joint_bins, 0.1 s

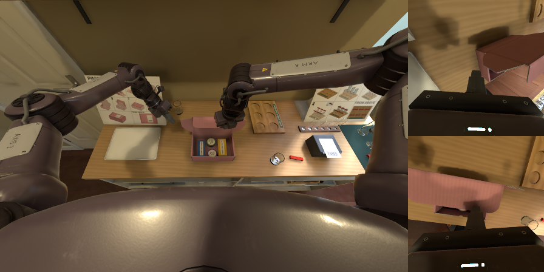R joints 104 28 -117 108 -65 -4 153, 473 -98 235, 17 0 -98, 25 -97 5, 0. L joints 75 35 -89 61 -74 23 96, 545 168 175, -17 -47 -87, -29 -82 50, 0. Torso joints 928. Base. Head 0 60. Camera 125 2 761, 49 0 -87, 0 -100 0

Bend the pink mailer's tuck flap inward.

136 135 133 129 125 142 121 0 129 128 127 129 128 129 129 0 126 128 128 128 128 128
